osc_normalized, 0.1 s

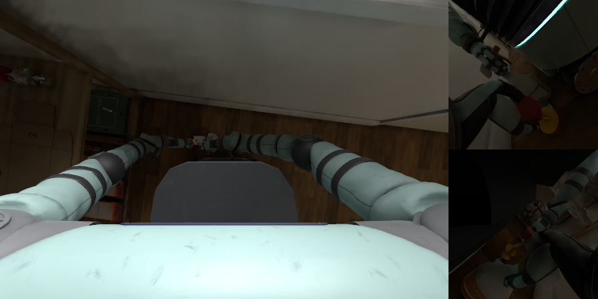R 292 71 213, 1 13 -99, -2 99 13, 60, tips 13 3 105, 18 76 105, 3 76 105. L 305 207 159, 7 -12 -99, -2 99 -12, 44, tips 13 -11 105, 17 -68 105, 4 -67 105. Base. Head 0 62. Camera 284 1 1036, -1 0 -100, 0 -100 0

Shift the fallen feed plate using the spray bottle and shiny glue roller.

[0.013, -0.004, 0.002, 0.000, 0.000, -0.030, -0.49, 0.000, 0.000, 0.000, 0.000, 0.000, 0.000, 0.000, 0.000, 0.000, 0.000, 0.000, 0.000, 0.000, 0.000, 0.000, 0.27, 0.000, 0.000, 0.000, 0.000, 0.000, 0.000, 0.000, 0.000, 0.000, 0.000, 0.000, 0.000, 0.000, 0.000]
